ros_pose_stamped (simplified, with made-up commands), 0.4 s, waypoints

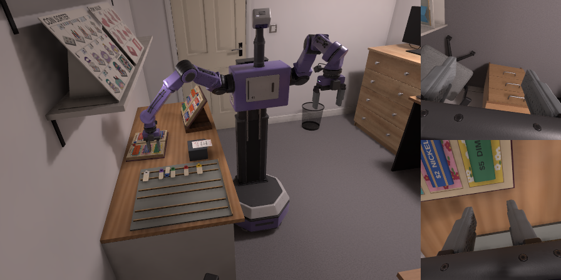R 211 -672 78, -1 0 -100, 4 100 0, 45. L 589 139 410, 0 0 -100, 0 100 0, 94. Base. Camera 1563 -453 884, -86 7 -51, 13 99 -8
right_pose: {position: {x: 0.2112, y: -0.6723, z: 0.0779}, orientation: {x: -0.020, y: -1.000, z: 0.002, w: 0.004}}
right_gripper: {position: 0.0451}
left_pose: {position: {x: 0.5890, y: 0.1387, z: 0.4100}, orientation: {x: 0.000, y: 1.000, z: 0.000, w: 0.000}}
left_gripper: {position: 0.0940}
base: {forward: 0.0000, left: 0.0000, turn_left: 0.000}

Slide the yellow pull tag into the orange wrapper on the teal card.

right_pose: {position: {x: 0.3172, y: -0.5364, z: 0.0783}, orientation: {x: -0.010, y: -1.000, z: 0.000, w: 0.003}}
left_pose: {position: {x: 0.5887, y: 0.1386, z: 0.4103}, orientation: {x: 0.000, y: 1.000, z: 0.000, w: 0.000}}
